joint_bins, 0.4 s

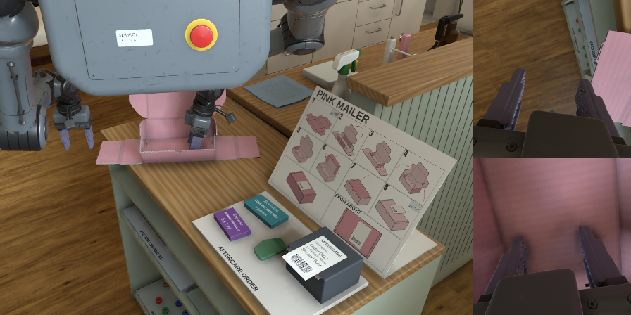R joints 52 19 -90 64 -50 -13 38, 472 -63 18, 2 27 -96, 100 -6 0, 60. L joints 12 10 2 74 -46 -76 38, 498 279 40, 10 -1 -99, -7 -100 0, 59. Torso joints 637. Base. Camera -750 -5 801, 82 -13 -56, -15 -99 1

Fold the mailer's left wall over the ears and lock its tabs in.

128 128 128 128 128 128 128 163 133 134 108 110 146 146 125 161 128 128 128 128
